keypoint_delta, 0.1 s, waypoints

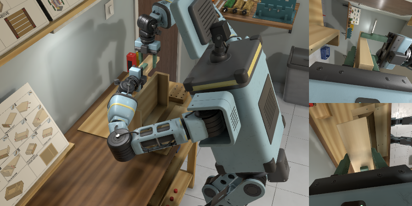R -30 961 1668, 0 100 0, 92 0 -39, 57. L -42 966 1632, 40 0 92, 1 -100 -1, 27. Base. Camera 1281, 0 58 81, 100 0 0

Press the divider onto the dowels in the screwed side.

R500499499509500497491500505 L501500500498526501499474500 B500500500
